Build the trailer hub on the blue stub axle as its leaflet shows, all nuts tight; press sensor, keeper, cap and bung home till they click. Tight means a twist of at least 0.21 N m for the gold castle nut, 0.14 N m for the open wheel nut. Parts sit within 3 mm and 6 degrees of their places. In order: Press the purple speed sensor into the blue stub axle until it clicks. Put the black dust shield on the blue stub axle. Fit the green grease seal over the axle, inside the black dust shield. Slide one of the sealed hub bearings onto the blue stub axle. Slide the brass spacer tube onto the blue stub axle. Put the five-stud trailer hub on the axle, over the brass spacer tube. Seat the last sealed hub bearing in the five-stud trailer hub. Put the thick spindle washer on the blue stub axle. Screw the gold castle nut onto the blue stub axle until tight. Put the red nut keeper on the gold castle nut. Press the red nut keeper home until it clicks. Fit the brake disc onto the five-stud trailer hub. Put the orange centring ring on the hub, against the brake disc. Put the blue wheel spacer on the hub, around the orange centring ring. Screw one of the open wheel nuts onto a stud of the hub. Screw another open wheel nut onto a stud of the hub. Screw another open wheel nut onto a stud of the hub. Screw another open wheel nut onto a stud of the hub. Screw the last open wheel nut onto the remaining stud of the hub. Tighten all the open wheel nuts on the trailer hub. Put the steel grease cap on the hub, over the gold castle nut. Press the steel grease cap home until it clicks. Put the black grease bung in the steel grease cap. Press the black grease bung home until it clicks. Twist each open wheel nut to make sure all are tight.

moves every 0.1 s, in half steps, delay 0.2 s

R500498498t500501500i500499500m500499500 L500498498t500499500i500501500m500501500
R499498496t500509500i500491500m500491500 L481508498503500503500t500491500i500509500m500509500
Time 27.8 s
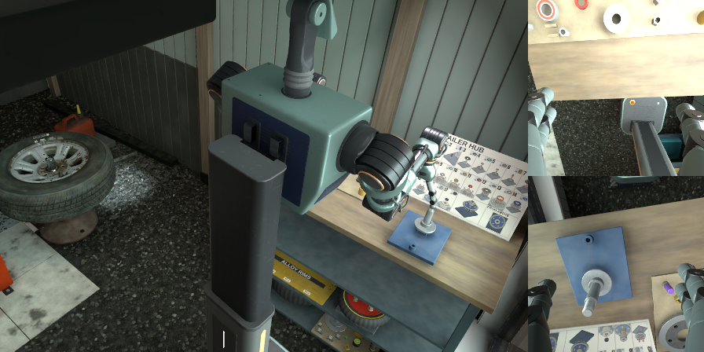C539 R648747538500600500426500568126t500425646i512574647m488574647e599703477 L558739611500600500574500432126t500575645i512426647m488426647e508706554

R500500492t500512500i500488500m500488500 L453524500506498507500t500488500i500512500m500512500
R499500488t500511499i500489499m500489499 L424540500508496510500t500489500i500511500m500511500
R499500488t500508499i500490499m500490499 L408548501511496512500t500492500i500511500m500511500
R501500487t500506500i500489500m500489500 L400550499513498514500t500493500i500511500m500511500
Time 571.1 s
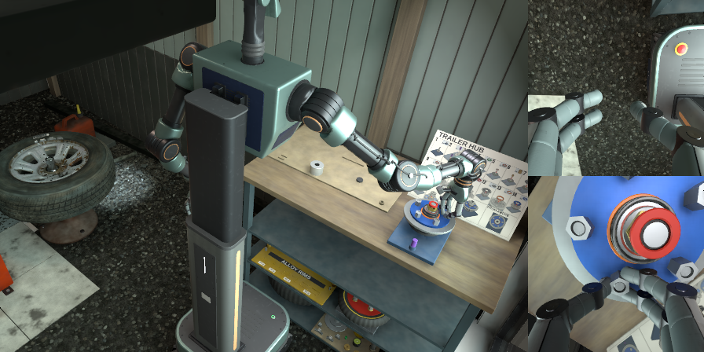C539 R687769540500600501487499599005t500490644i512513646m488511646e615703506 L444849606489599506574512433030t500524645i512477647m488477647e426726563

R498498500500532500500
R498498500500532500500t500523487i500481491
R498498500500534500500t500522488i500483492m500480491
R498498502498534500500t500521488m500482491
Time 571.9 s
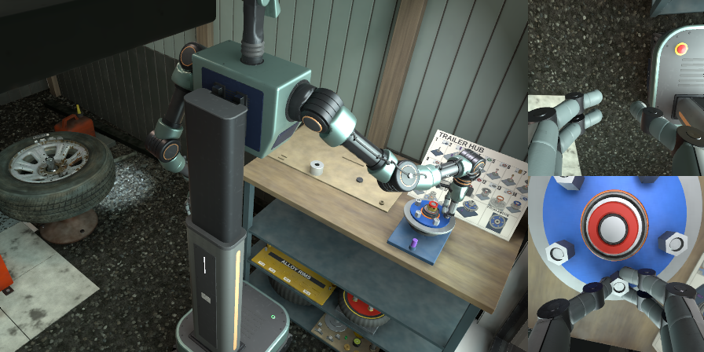C539 R686769540500600500533500594004t500491644i512512646m488512646e615703506 L444849606490599506574512433030t500524645i512477647m488477647e426726563

R500500500498532500500t500518491i500490496
R502500500498520500500i500491496
hold
R502500500t500517491i500492496m500484493
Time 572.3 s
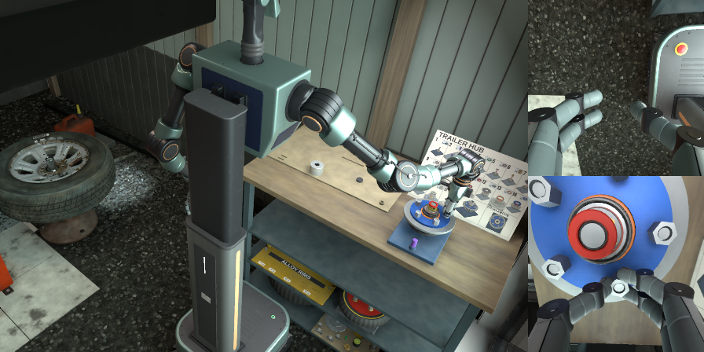C539 R686769540500600500554500584004t500490645i512509645m488513647e615703506 L444849606490599506574512433030t500524645i512477647m488477647e426726563

R502500500500502498500t500517492i500493497m500485494
Rt500516492m500486494
Rt500517492
Ri500493497
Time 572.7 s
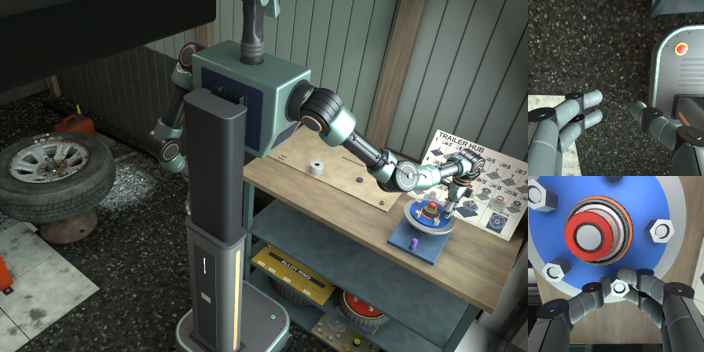C539 R686769540500600500557500582005t500490645i512510645m488513647e615703505 L444849606490599506574512433030t500524645i512477647m488477647e426726563

Rm500484494
Rt500514493i500494497m500488495
Rt500505498i500498499m500496499
Rt500498500i500501500m500502500
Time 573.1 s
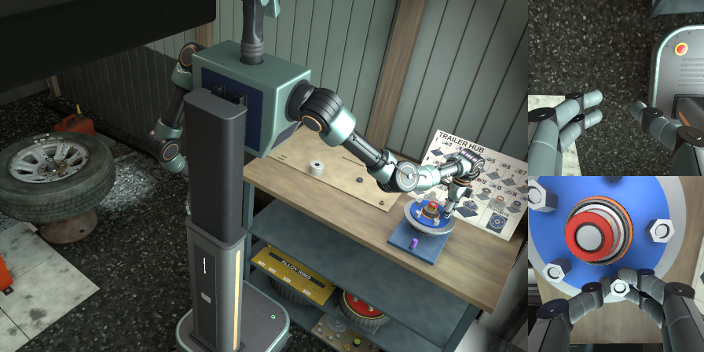C539 R686769540500600500557500582006t500489645i512511645m488514647e615703505 L444849606490599506574512433030t500524645i512477647m488477647e426726563

Rt500496500i500503500m500503500
Rt500495500i500506501m500505500
Rt500491500i500511501m500507500
Ri500511502m500505500
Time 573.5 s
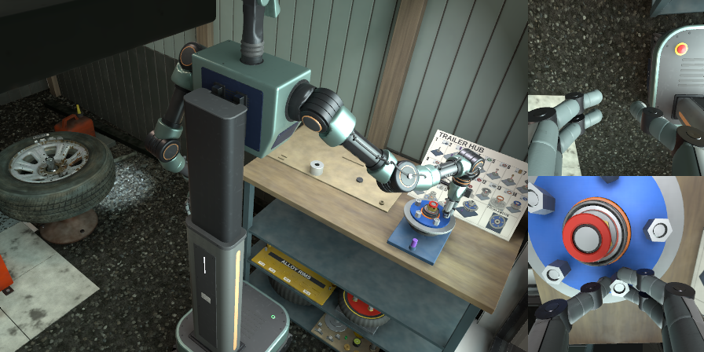C539 R686769540500600500558499582007t500488645i512510645m488514647e615703505 L444849606490599506574512433030t500524645i512477647m488477647e426726563

hold
Ri500502501
Ri500499500
R496494501
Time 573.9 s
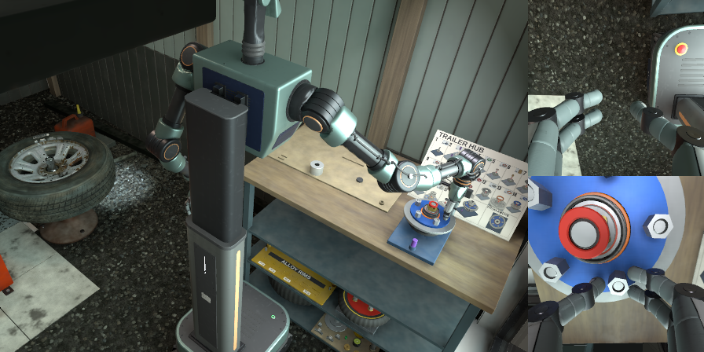C539 R687769540500600500558500582024t500479645i512521647m488520647e615703505 L444849606489599506574512433030t500524645i512477647m488477647e426726563

R498482498500496500500
R498472498500490500500i500499500
R497476497500476500500
R499490496500464500500
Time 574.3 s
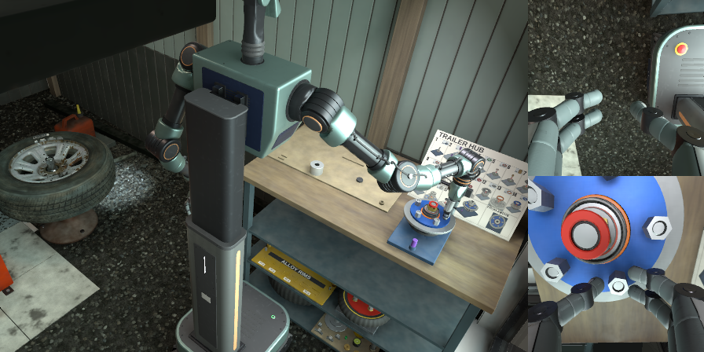C539 R687768540500600500557500582025t500479645i512521647m488520647e615703505 L444849606489599506574512433030t500524645i512477647m488477647e426726563

R497510497500472500500
R498524498500486500500
R498520498
hold
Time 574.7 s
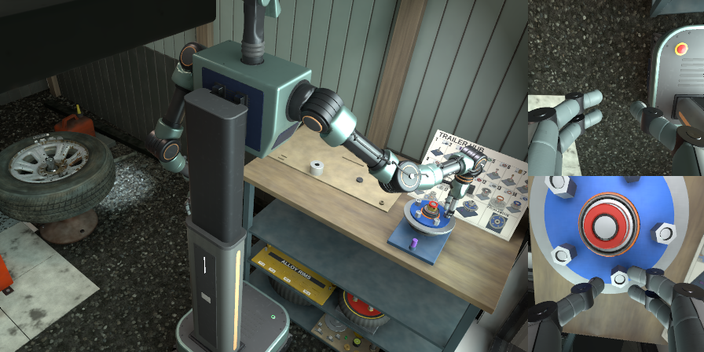C539 R687766540500600500540500592024t500479645i512520647m488520647e615702504 L444849606489599506574512433030t500524645i512477647m488477647e426726563

hold
hold
hold
R496496501500496500500t500507501i500495500m500494500
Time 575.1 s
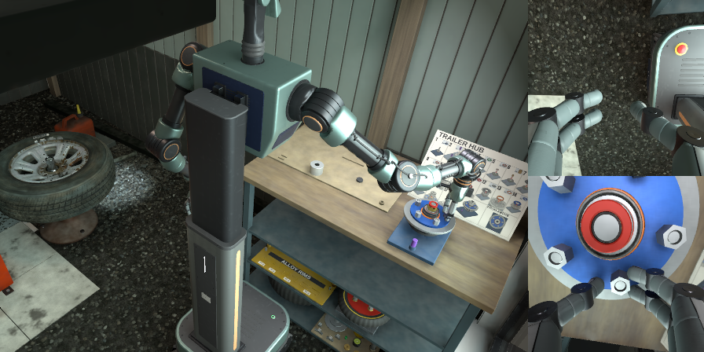C539 R687769540500600500538500592025t500479645i512520647m488520647e615703505 L444849606489599506574512433030t500524645i512477647m488477647e426726563

R497496503500490500500t500510501i500499500
Rt500505500m500494500
Rt500505500m500494500
Rt500507497i500494498m500495498
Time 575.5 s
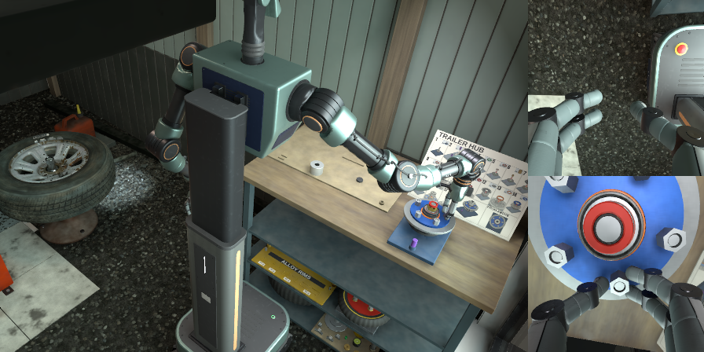C539 R687769540500600500534500594015t500485646i512519647m488516647e615703505 L444849606489599506574512433030t500524645i512477647m488477647e426726563

Rt500516493i500487496m500488495
Rt500518491i500485495m500487494
Rt500521489i500484494m500485493
Rt500524487i500483493m500482492
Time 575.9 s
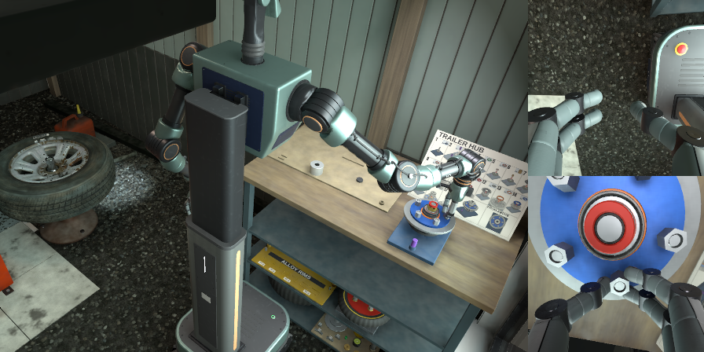C539 R687769540500600500534500594009t500488645i512516646m488513646e615703506 L444849606489599506574512433030t500524645i512477647m488477647e426726563

Rt500525486i500482492m500481491
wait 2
R496496501500510500500
R497496503500524500500
R497496503500534500500t500527484i500480491m500479490
R497496503500538500500t500530481i500477490m500476488
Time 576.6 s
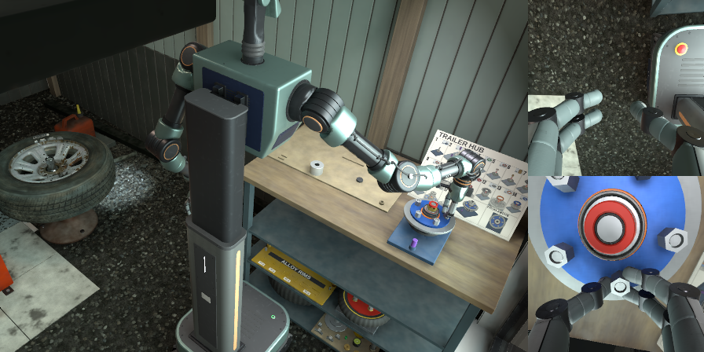C539 R687769540500600500536500593008t500489645i512515646m488513646e615703505 L444849606489599506574512433030t500524645i512477647m488477647e426726563

R498496502500526500500t500533478i500474488m500474486
R498494502500512500500t500533477i500474487m500473486
Rm500474486
R498496500t500531479m500474486
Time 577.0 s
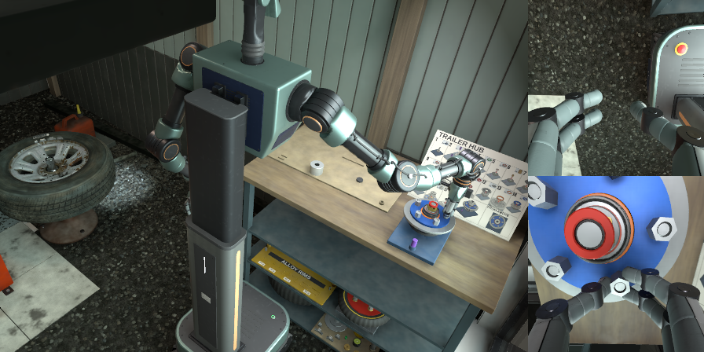C539 R686769540500600500556500583007t500489645i512515646m488512646e615703506 L444849606489599506574512433030t500524645i512477647m488477647e426726563

Rt500529480i500476488
hold
R498496500498502500500
R498496500498510500500
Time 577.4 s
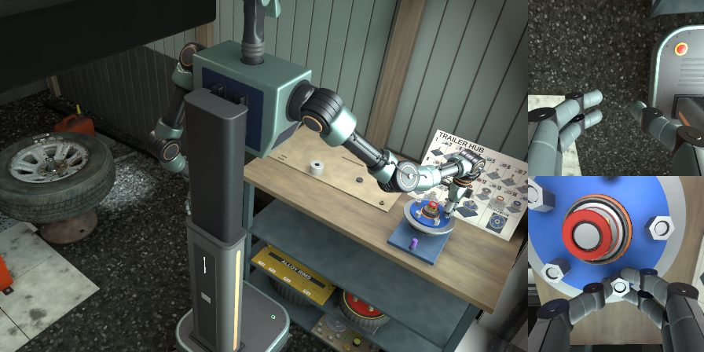C539 R686769540500600501557500582004t500492643i512513646m488512646e615703505 L444849606489599506574512433030t500524645i512477647m488477647e426726563

R498496500498518500500
R498496500498516500500
hold
hold
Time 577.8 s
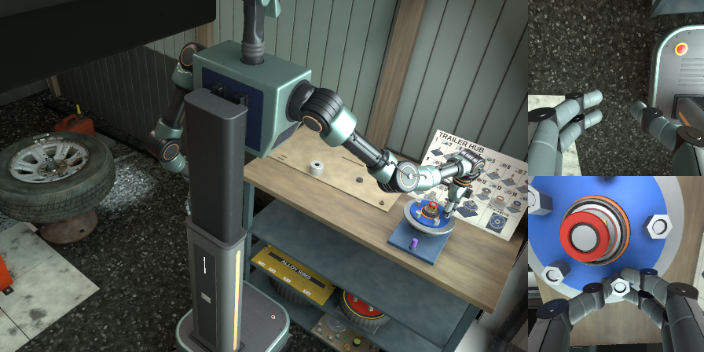C539 R686769540500600500562500579004t500491644i512513646m488512646e615703505 L444849606489599506574512433030t500524645i512477647m488477647e426726563

hold
Rt500525485i500480490m500478489
Rt500510496i500492497m500491497
Rt500499500i500501500m500501500
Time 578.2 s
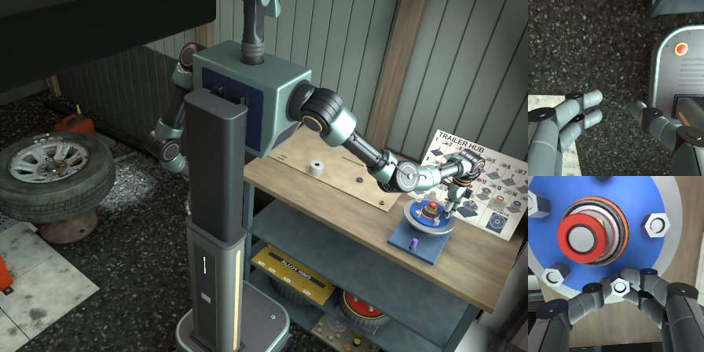C539 R686769540500600500564500577005t500491644i512513646m488512646e615703505 L444849606489599506574512433030t500524645i512477647m488477647e426726563

Rt500499500i500502500m500502500
Rt500497500i500504500m500504500
Rt500497499i500505500m500505500
Rt500493500i500505500m500505500
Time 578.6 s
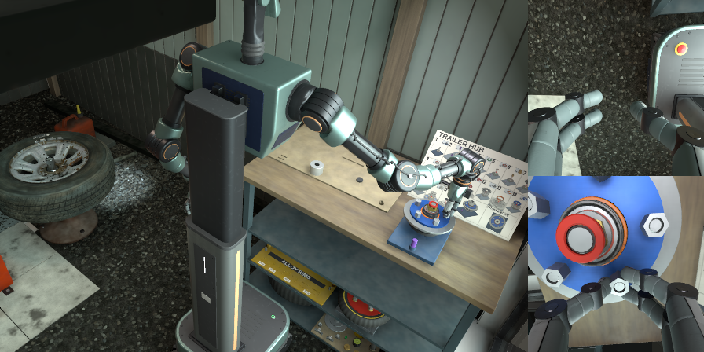C539 R686769540500600500564500577008t500489644i512514646m488513646e615703506 L444849606489599506574512433030t500524645i512477647m488477647e426726563

Rt500493501i500503501m500504501
hold
Rt500497501i500501501m500502500
Rm500501500
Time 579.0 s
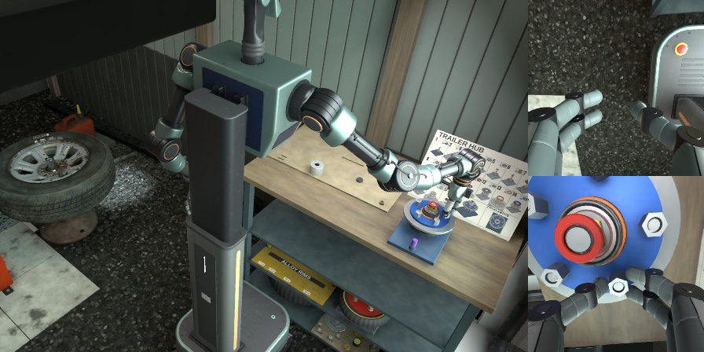C539 R686769540500600500564500577019t500482644i512519646m488518646e615703506 L444849606489599506574512433030t500524645i512477647m488477647e426726563

hold
R498494498t500499500
R498472498
R498446500
R500436518500488500500
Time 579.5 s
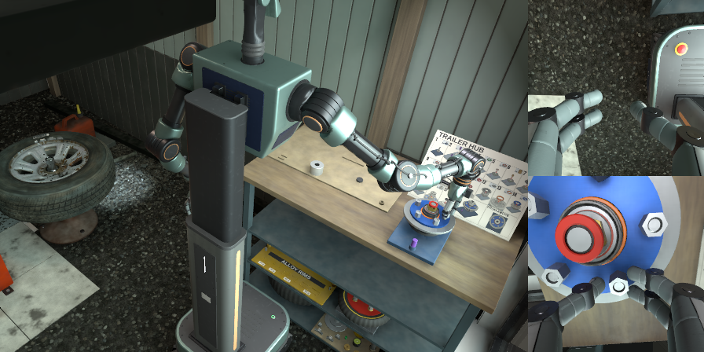C539 R686768540499600500564501577023t500479645i512520647m488520647e615703506 L444849606489599506574512433030t500524645i512477647m488477647e426726563

R500446539500470500500
R489466562500454500500
R473486571500444500500
R451496566500438500500
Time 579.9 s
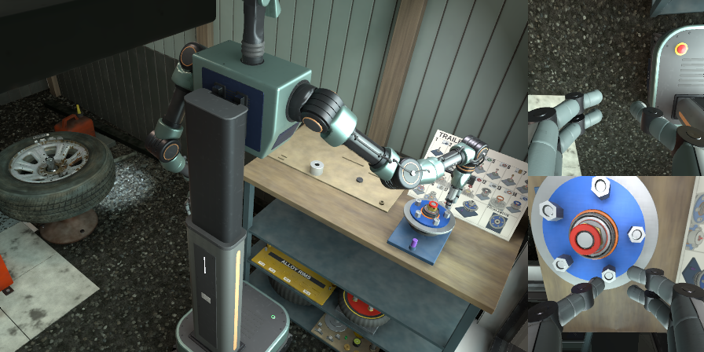C539 R687757545500600500553500585024t500479645i512520647m488520647e617701507 L444849606489599506574512433030t500524645i512477647m488477647e426726563

R431498550502438500500
R418498520502438500500
R415500496500440500500
R437522483500456500500
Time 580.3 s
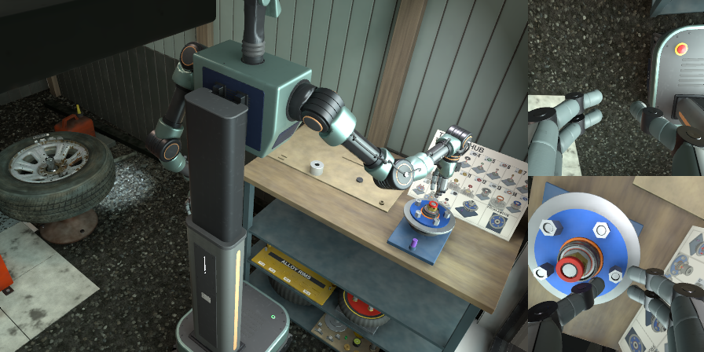C539 R676757558500600500512500599024t500479645i512520647m488520647e613706511 L444849606489599506574512433030t500524645i512477647m488477647e426726563

R460548484500472502500
R482558492500486502500
R496550499
R498532500
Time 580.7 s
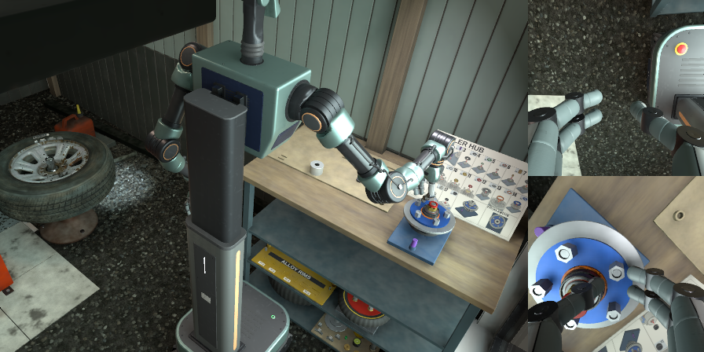C539 R664763556500600500483500598024t500479645i512520647m488520647e607711502 L444849606490599506574512433030t500524645i512477647m488477647e426726563

hold
hold
hold
Rt500499501
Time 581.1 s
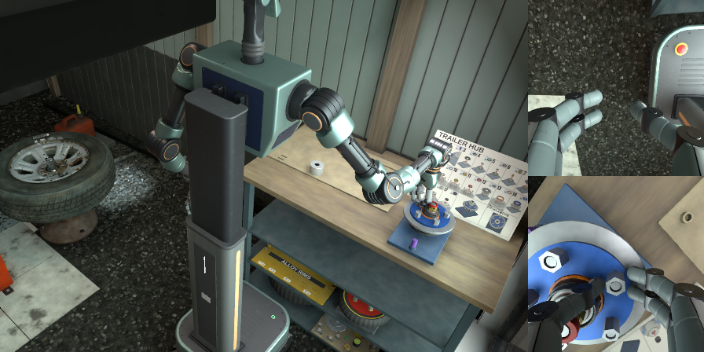C539 R664769556500600500482500598023t500480645i512520647m488520647e606713502 L444849606489599506574512433030t500524645i512477647m488477647e426726563

hold
R500500498
R502500498
Rt500498500
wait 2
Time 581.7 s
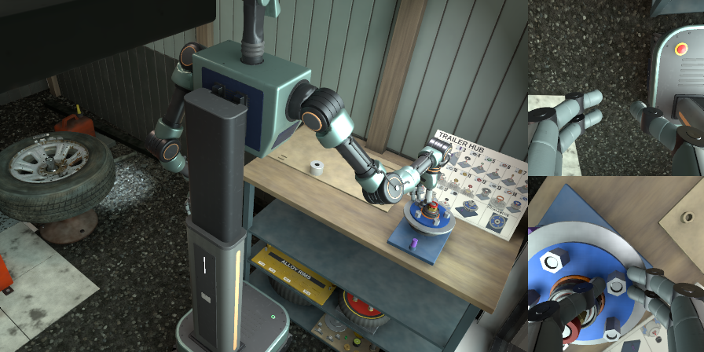C539 R664769556500600500482500598023t500480645i512520647m488520647e606713502 L444849606490599506574512433030t500524645i512477647m488477647e426726563

R501500496500496500500t500504501i500495500m500495500
R503500493500494500500
Rt500504500i500495500m500495500
Rt500505500i500499500m500495500
Rt500501500i500498500m500499500
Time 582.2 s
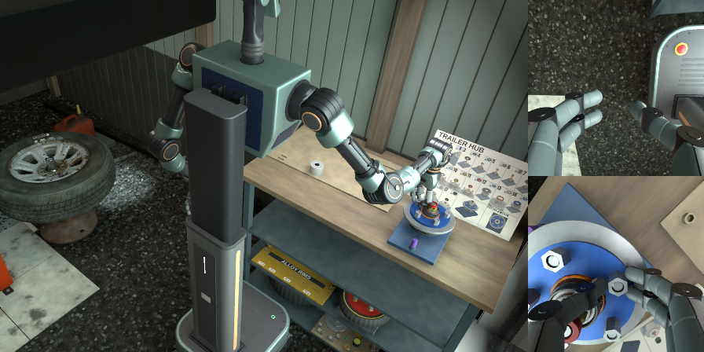C539 R664769555500600500480500598016t500484646i512517647m488517647e606713502 L444849606490599506574512433030t500524645i512477647m488477647e426726563

Rt500514494i500488495m500490496
Rt500526485i500476489m500480490
Rt500534477i500469484m500473485
Rt500532478
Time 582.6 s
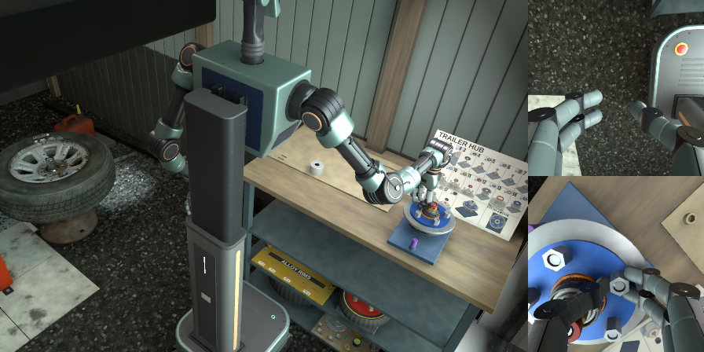C539 R665769555500600500480500598009t500488645i512516647m488513646e606713502 L444849606489599506574512433030t500524645i512477647m488477647e426726563

Ri500470485
R500496500502502498500
R500496500502514500500t500531479
R500496500500526500500
R498496500500532500500
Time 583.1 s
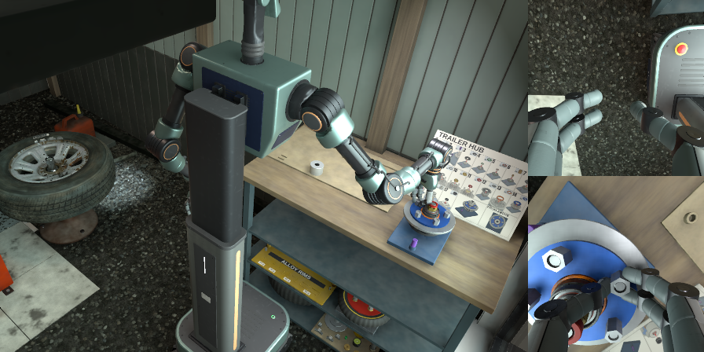C539 R665769555500600500481500598007t500489644i512515646m488511645e606713502 L444849606489599506574512433030t500524645i512477647m488477647e426726563

R498496500500536498500
R500496500500536498500
R500496500500534500500t500528482i500473487m500477489
R500496500500520500500t500531479i500470485m500475487
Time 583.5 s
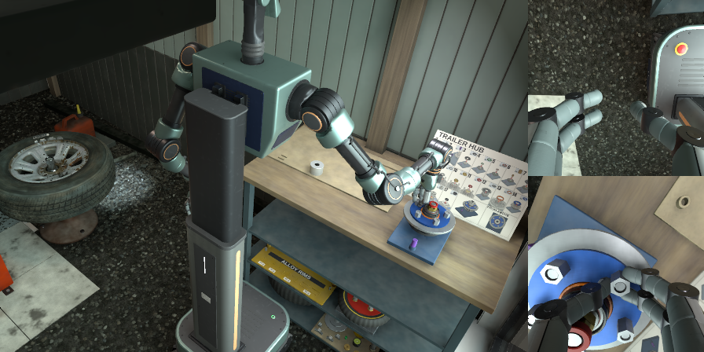C539 R664769555500600500505500600007t500489644i512515646m488511645e606713501 L444849606489599506574512433030t500524645i512477647m488477647e426726563

hold
hold
hold
hold
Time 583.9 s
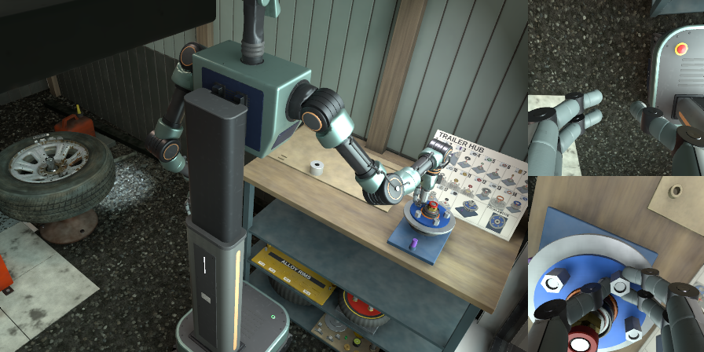C539 R664769555500600500517500599007t500489644i512515646m488511645e605713501 L444849606489599506574512433030t500524645i512477647m488477647e426726563

hold
hold
hold
hold
R500496500500512500500
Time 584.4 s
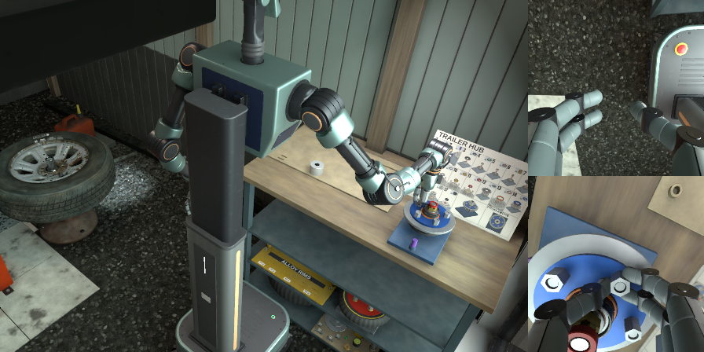C539 R664769555500600500517500599007t500489644i512515646m488511645e605713501 L444849606489599506574512433030t500524645i512477647m488477647e426726563

R498496500500520500500
hold
R500496500498506498500
Rt500528482i500473486m500478489
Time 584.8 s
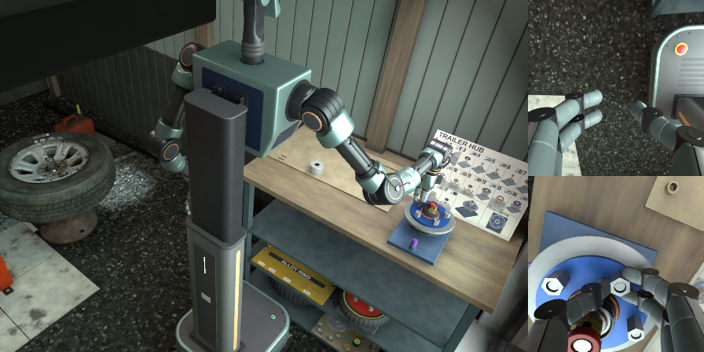C539 R664769555500600501524499597007t500489644i512515646m488511645e606713501 L444849606489599506574512433030t500524645i512477647m488477647e426726563

R500496500500500500500t500531479i500470484m500475487
hold
hold
hold
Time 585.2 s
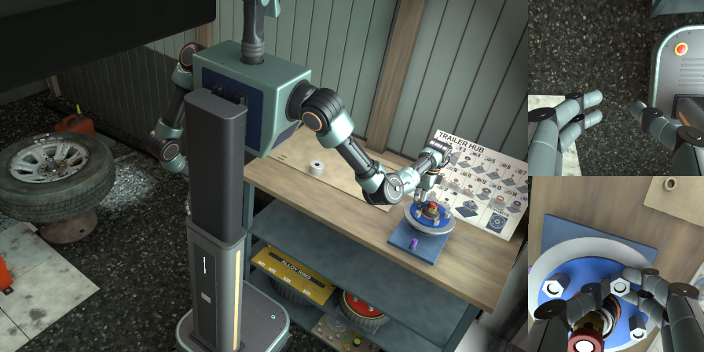C539 R664769555500600500526500597007t500489644i512515646m488511645e605713502 L444849606489599506574512433030t500524645i512477647m488477647e426726563

hold
hold
hold
hold
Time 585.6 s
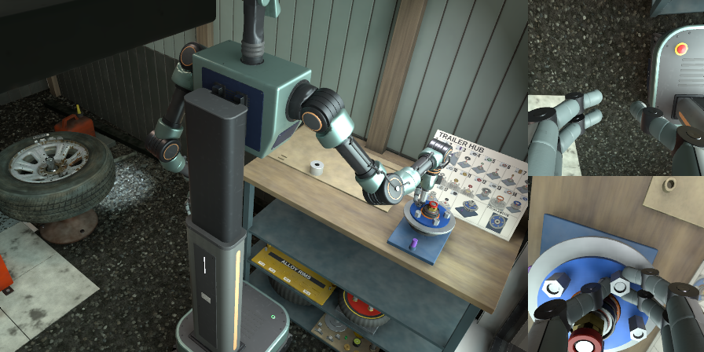C539 R664769555500600500526500597007t500489644i512515646m488511645e605713501 L444849606489599506574512433030t500524645i512477647m488477647e426726563

hold
R500496500500502500500
R500496500500510500500
R498496500500518498500
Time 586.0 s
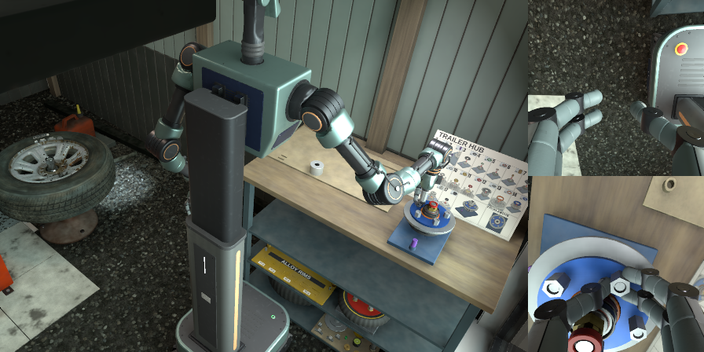C539 R664769555500600500526500597007t500489644i512515646m488511645e605713501 L444849606489599506574512433030t500524645i512477647m488477647e426726563

R498496500498514498500
hold
R500496500
R500496500500500500500
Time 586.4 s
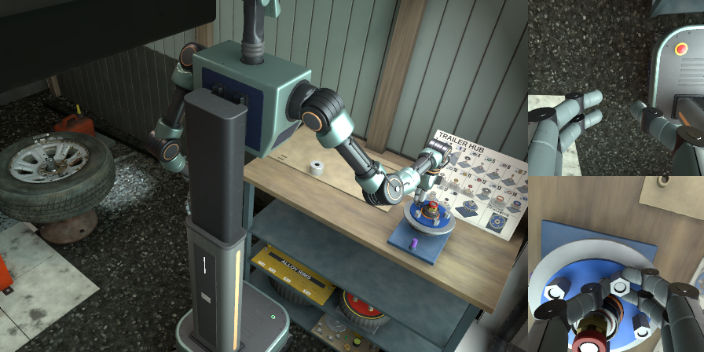C539 R664769555500600500534500594007t500489644i512515646m488511645e605713501 L444849606489599506574512433030t500524645i512477647m488477647e426726563

Rt500525486i500477489m500481491
Rt500509496i500492497m500493497
Rt500499500i500501500m500501500
Rt500498500i500502500m500502500
Rt500498500i500503500m500503500
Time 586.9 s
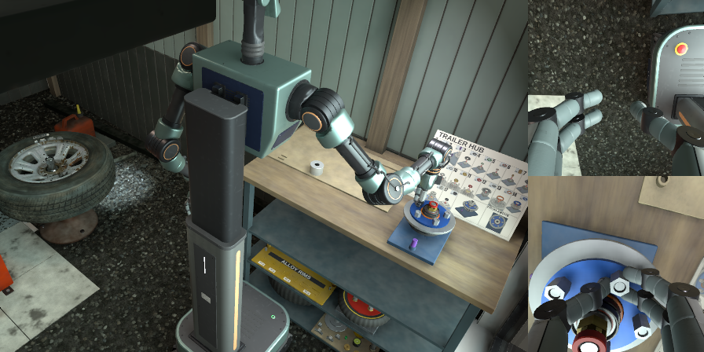C539 R664769555500600500535500594009t500488644i512516646m488512645e605713502 L444849606489599506574512433030t500524645i512477647m488477647e426726563

Rt500497500i500503500m500504500
Ri500503500m500504500
Rt500498499
Rt500498500i500501500
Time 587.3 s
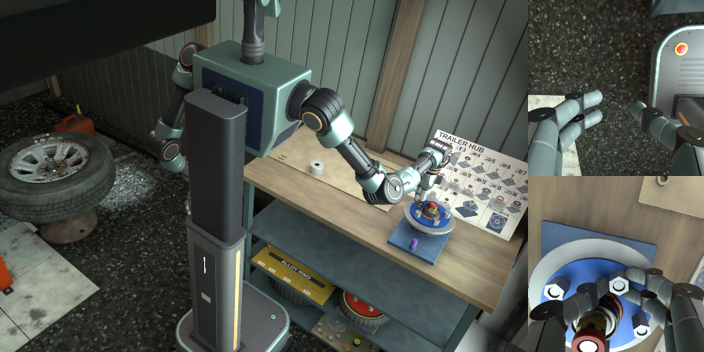C539 R665769555500600500535500594016t500484645i512519647m488515646e606713502 L444849606489599506574512433030t500524645i512477647m488477647e426726563

Rt500497501i500499500m500502501
Rt500497501m500502501
Rt500497501m500502501
R498494498
R498474498m500501500
R498454498500498500500m500501500
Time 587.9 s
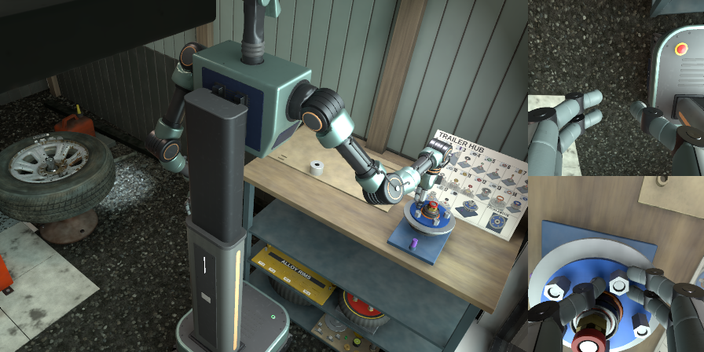C539 R665769555500600500535500594022t500480645i512520647m488519647e605713502 L444849606489599506574512433030t500524645i512477647m488477647e426726563

R498454498500484500500
R498470500500468500500
R498484500500450500500
R498494500500440500500
